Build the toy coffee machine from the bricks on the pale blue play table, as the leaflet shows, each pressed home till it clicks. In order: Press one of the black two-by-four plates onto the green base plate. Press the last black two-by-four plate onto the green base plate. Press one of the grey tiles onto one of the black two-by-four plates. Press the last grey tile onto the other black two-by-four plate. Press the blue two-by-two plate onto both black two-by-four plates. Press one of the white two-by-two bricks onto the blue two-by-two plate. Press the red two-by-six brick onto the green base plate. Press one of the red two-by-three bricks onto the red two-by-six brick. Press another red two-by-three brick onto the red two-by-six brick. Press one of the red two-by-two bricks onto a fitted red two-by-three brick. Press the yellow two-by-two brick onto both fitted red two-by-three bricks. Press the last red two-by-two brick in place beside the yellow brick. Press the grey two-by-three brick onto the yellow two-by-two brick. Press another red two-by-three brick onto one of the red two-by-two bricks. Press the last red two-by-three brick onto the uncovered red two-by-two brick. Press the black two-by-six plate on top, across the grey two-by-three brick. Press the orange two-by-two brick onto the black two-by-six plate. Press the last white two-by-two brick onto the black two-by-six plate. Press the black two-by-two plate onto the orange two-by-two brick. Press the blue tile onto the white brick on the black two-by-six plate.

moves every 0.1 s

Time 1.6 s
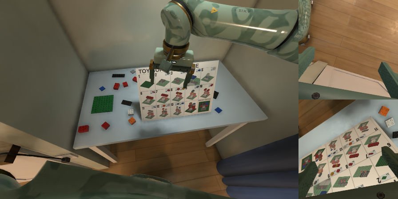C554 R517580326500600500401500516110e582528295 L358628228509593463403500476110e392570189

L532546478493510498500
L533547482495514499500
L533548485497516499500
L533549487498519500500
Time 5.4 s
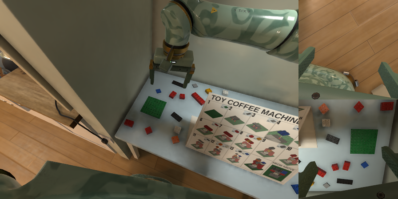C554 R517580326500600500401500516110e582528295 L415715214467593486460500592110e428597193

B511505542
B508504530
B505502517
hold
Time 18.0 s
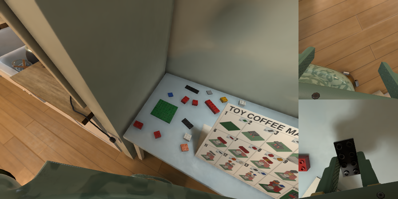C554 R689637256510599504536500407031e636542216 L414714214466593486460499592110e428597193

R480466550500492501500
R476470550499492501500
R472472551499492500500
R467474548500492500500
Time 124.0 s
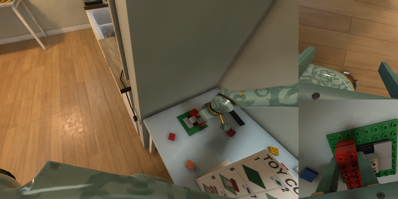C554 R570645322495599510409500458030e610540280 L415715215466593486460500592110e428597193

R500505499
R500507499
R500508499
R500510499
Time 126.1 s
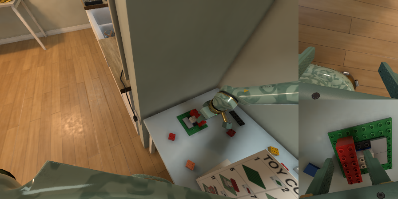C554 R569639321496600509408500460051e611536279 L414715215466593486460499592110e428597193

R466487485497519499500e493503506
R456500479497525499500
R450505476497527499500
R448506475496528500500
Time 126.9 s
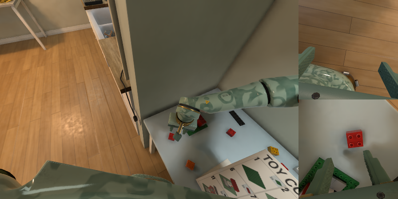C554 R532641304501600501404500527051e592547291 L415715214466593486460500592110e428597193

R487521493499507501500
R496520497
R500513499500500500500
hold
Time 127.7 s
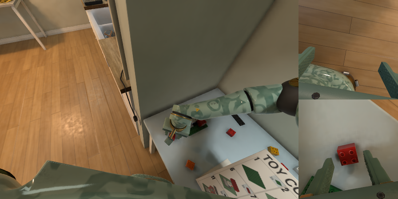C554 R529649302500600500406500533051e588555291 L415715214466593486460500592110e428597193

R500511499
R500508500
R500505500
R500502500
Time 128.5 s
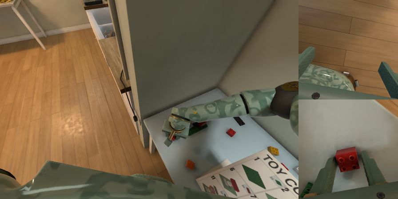C554 R529653302500600500405500533043e587557291 L415715214466593486460500592110e428597193

R500500500500500500492
hold
R500499499500500500492
hold
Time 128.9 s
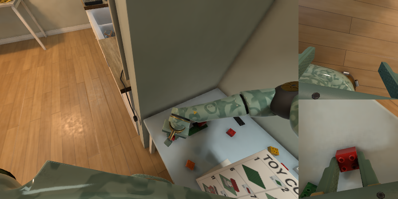C554 R529653302500600500405500533031e587557291 L415715214466593486460500592110e428597193

R500500500500500500492
hold
R500500500
hold
hold
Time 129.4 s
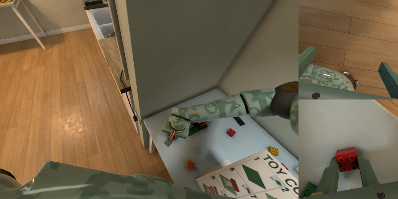C554 R529653302500600500405500533030e587557291 L415715214466593486460500592110e428597193

R500493500
R501486501500501500500
R506477505500504500500
R512471511500508500500
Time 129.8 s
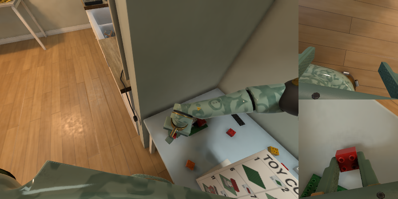C554 R531646303500600500407500536030e589554291 L415715214466593486460500592110e428597193

R522472521500515500500
R532478530500521500500
R538485535500524500500
R540490536500525500500
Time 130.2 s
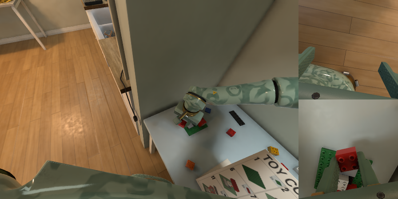C554 R544638316500600500422500562030e599547287 L415715214466593486460500592110e428597193

R541493537500526499500
R540494537500526499500
R535495533500523500500
R529498528501519500500
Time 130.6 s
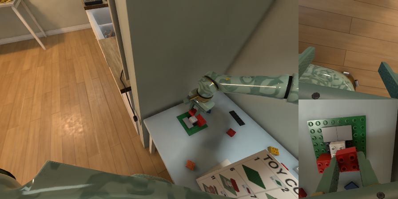C554 R560635330499600499448500586030e603546284 L415715214466593486460500592110e428597193

R520504519501514499500
R513508512501509499500
R506506506
hold
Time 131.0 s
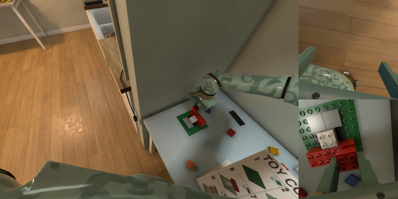C554 R564638335500600500458500591030e603549284 L415715214466593486460500592110e428597193

R500499500500500500500
hold
hold
hold
R500502499
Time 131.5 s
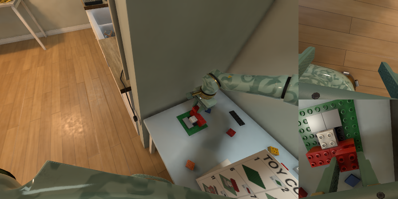C554 R564638335500600500458500591030e603549284 L415715214466593486460500592110e428597193

R501505499
R501506500
R500505500
R500504500
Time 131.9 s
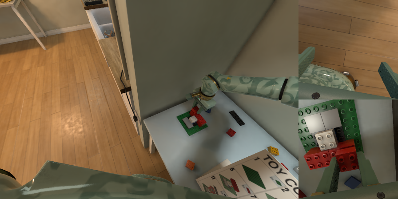C554 R565640335500600500458500591030e603550284 L415715214466593486460500592110e428597193

R500503500
R500503500
R500504499
R500506499
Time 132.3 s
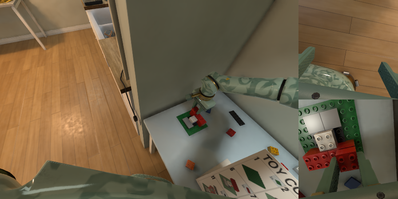C554 R565641335500600500458500591030e602551285 L415715215466593486460499592110e428597194

R500508499
R500510499
R500512499
hold
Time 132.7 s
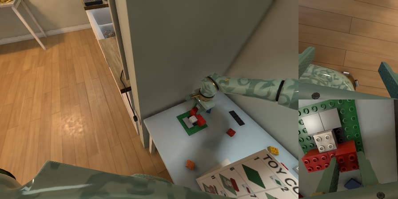C554 R565642335500600500458500591031e602552285 L415715215466593486460499592110e428598194

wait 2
R500504499
R500500499
hold
R500499500500500500510
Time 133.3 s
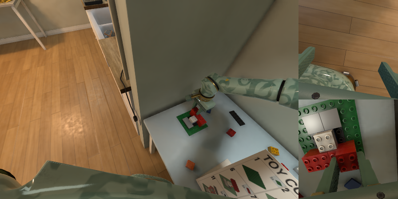C554 R565642335500600500458500591030e602551284 L415715214466593486460500592110e428597193

R500499500500500500508
hold
hold
R500498500
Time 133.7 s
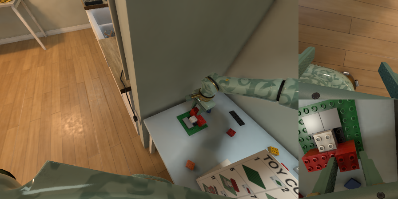C554 R565642335500600500458500591038e602551284 L415715214466593486460500592110e428597193

R500488500
R502477498500500500513
R512473493500503500500
R524476486500507500500
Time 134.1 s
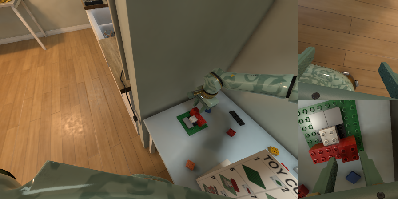C554 R567634334500600500460500591038e606546283 L415715214467593486460500592110e428597193

R538483478500511499500
R548491471500513498500
R552498469500514498500
R553502469500515498500
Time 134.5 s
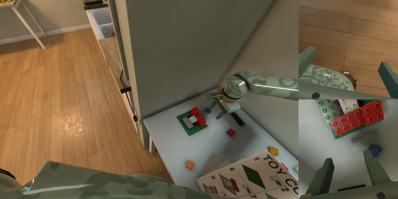C554 R585630323502600501477500597051e620542269 L415715215466593486460500592110e428597193

R553504469500515498500
R552506469500514498500
R552506469500514498500
R553507468499515498500
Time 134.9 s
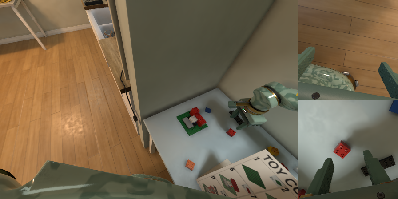C554 R607632310505600501498500600051e630541252 L415715214466593486460500592110e428597193

R552507469499515498500
R553507469500514498500
R552508469500514498500
R552509468499514498500
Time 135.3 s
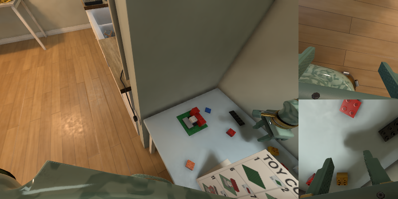C554 R629635297507600499519500598051e635542237 L415715215466593486460499592110e428597193

R552512469499514498500
R549514471499514498500
R536515478500511498500
R523515486500507498500
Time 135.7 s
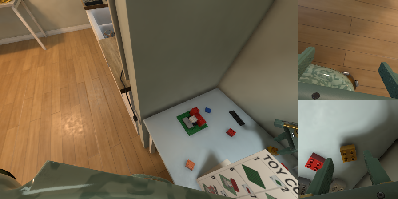C554 R649641285508600496537500593051e636543230 L414715215466593486460499592110e428597193

R511517493
R503517498
R499511501
R500504500
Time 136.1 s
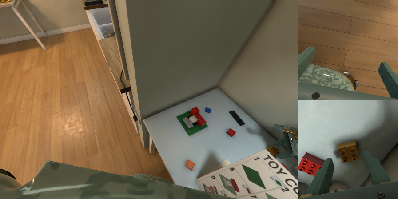C554 R652648283509599496540500592051e635546232 L414715214466593486460500592110e428597193

hold
hold
R499506500
R500511500
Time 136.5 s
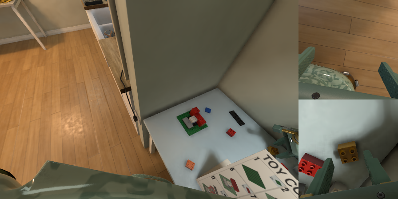C554 R652649283509599496540500592051e635546232 L415715215466593486460500592110e428597193

R500512500
R500509500
R500506500
R500503500
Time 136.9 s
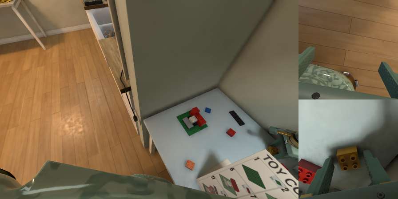C554 R652653284509599496540500592051e635548235 L415715215466593486460500592110e428597193

hold
hold
R500499500500500500492
hold
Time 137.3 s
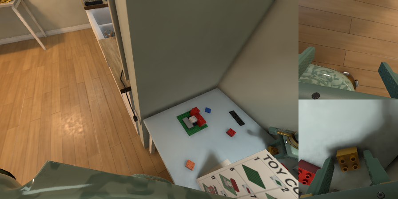C554 R652653283509599496540500592043e635549235 L415715215466593486460500592110e428597193

R500499500500500500492
hold
R500500500500500500492
hold
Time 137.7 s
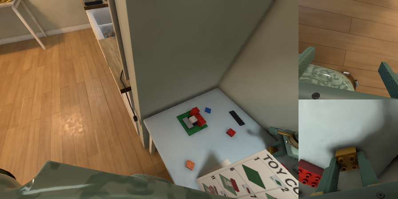C554 R652653284509599496540500592031e635548235 L415715215466593486460500592110e428597193

R500500500500500500492
hold
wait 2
R499494499
R498487500
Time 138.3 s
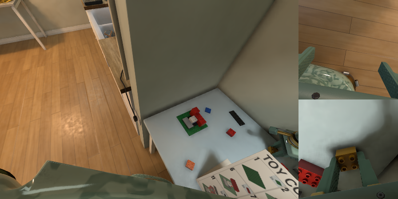C554 R652652283509599496540500592030e635548234 L414715214466593486460500592110e428597193

R494481503500502500500
R486478508500504500500
R471476516500507500500e501489503
R457477522500511500500
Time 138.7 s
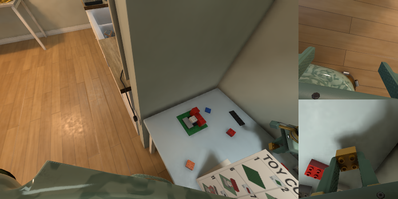C554 R645643287509600496545500589030e635544232 L414715215466593486460499592110e428597193

R449480527500513500500
R446485528500513500500
R445489529500513501500
R444490529500514501500
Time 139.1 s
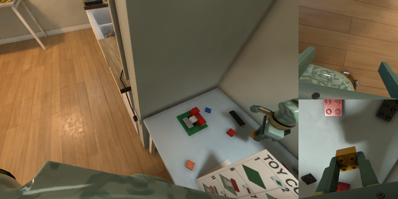C554 R623636298508599494561499579030e633543242 L414715214466593486460500592110e428597193

R444491529500514500500
R445492529500514500500
R444493530500514500500
R444493529500514500500e476502541
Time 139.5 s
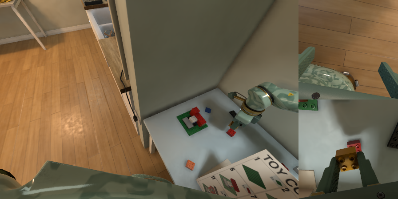C554 R600633311507599492576500565030e627545258 L415715214466593486460500592110e428597193

R443494529500514500500e472502541
R445495528501513501500
R451499525501512501500
R459502522501511500500
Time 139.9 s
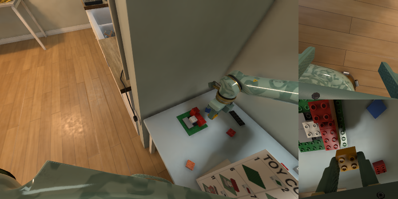C554 R578631322505599491587500549030e615547275 L415715214466593486460500592110e428597193

R470506516500508500500
R480508510500505500500
R490506505
R497502501
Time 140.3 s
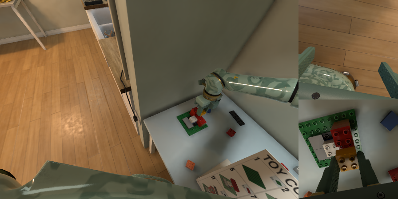C554 R568634327504599490591500541030e607550281 L415715214466593486460500592110e428597193

hold
hold
hold
R500502499
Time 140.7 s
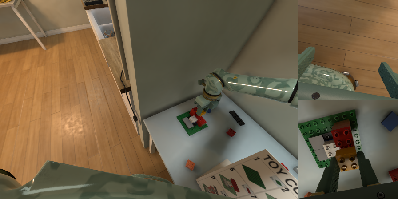C554 R568634327504599491591500541030e607550281 L415715214466593486460500592110e428597193

R500505498
R500508498
R500510499
R500510500
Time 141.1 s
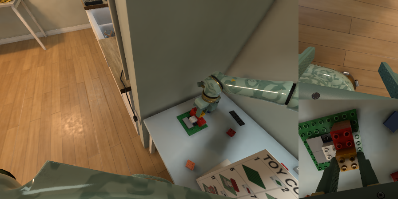C554 R568638327504599490591500541030e607552281 L415715214466593486460500592110e428597193

R499509501
R499506501
R500504500
R500504499
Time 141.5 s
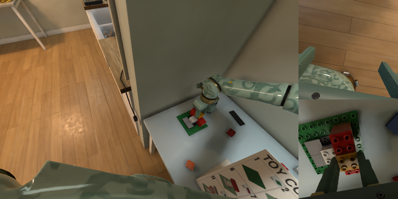C554 R568641327504599491591500542030e606554281 L415715214466593486460500592110e428597193

R500505499
R500505499
R500507499
R500509499
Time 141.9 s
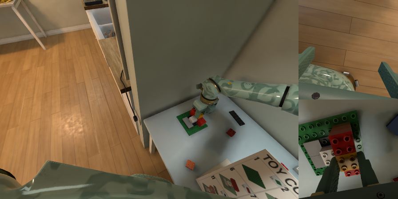C554 R568642327504599491591500542031e605555281 L415715215466593486460499592110e428597194

R500509499
hold
hold
R500504499
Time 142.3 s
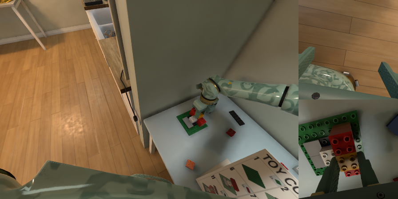C554 R568642327504599491591500542030e605555282 L415715215467593486460499592110e428597194

R500500499
hold
R500499499500500500510
R500499499500500500508
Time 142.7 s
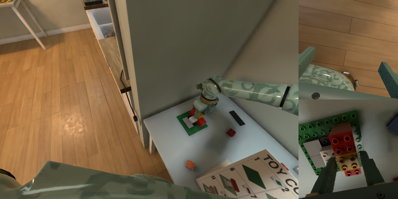C554 R568642327504599491591500542040e605555281 L415715214466593486460500592110e428597193

R500498500
R500488500
R501477499500499500513
R509472496501498501500
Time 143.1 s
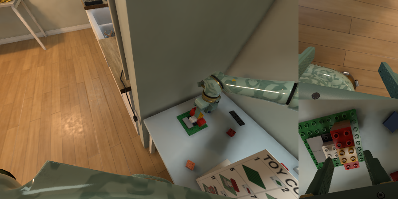C554 R568635326504600491591500543051e607552281 L415715214466593486460500592110e428597193

R521474491501496501500
R536485483502494501500
R547498477502492501500
R551508475502491502500
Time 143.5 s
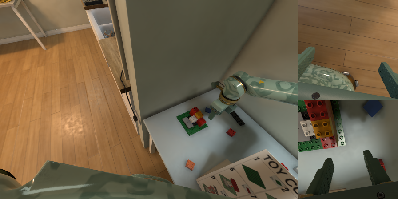C554 R584631319503600495586500551051e619546270 L415715215466593486460500592110e428597193

R552513475503491502500
R550517476503491502500
R548520477502491502500
R538523482502493501500
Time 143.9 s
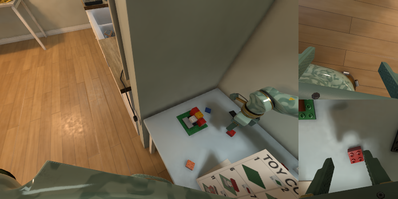C554 R605639309500600499579500562051e629547254 L414715215466593486460499592110e428597193

R525524488501496501500
R512523494
R504519498500499500500
R500511499
